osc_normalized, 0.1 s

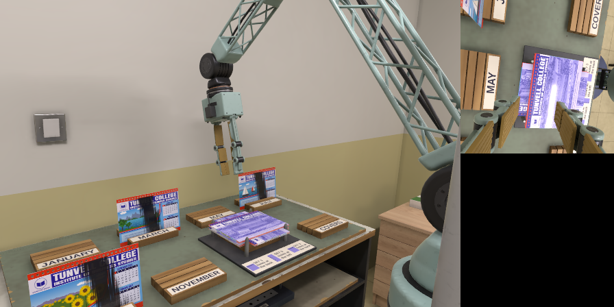R 687 50 235, -26 0 -97, -97 0 26, 60. Camera -147 731 498, 76 -62 -20, -63 -78 2

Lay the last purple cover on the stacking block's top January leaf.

done
